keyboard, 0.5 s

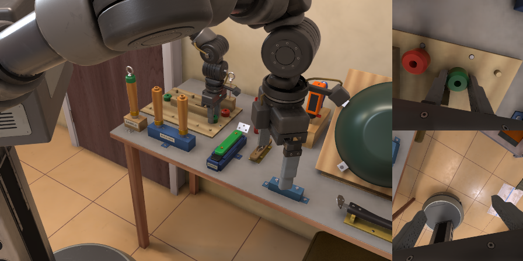R 136 401 493, 0 100 0, 14 0 -99, 110. L 67 755 1182, 0 100 0, -55 0 -84, 35. Base. Camera 771, 0 57 82, 100 0 0

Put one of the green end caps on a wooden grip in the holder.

L> a12 r85 s15 x10
